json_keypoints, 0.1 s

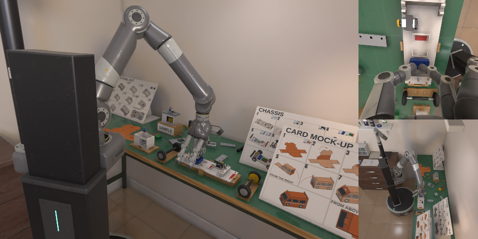R 270 -403 63, 2 -1 -100, -90 43 -2, 2, tips 0 -16 173, 30 120 162, 0 10 175, -30 119 162. Base. Camera -641 -449 539, 93 15 -33, 18 -98 7
{"arm": {"points": [268.3, -401.6, 183.5, 280.2, -407.6, 63.7, 260.3, -398.1, 63.3], "thumb": [0.0, -15.6, 172.9], "index": [30.3, 119.5, 161.6], "middle": [0.0, 9.7, 175.2], "ring": [-30.3, 119.5, 161.6]}, "base": [0.0, 0.0, 0.000]}

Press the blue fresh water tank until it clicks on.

{"arm": {"points": [267.2, -400.6, 180.9, 291.7, -412.5, 60.9, 241.9, -388.5, 61.0], "thumb": [0.0, -34.2, 177.4], "index": [30.3, 124.6, 157.0], "middle": [0.0, 26.4, 178.1], "ring": [-30.3, 124.8, 157.1]}, "base": [-0.1, 0.0, 0.000]}
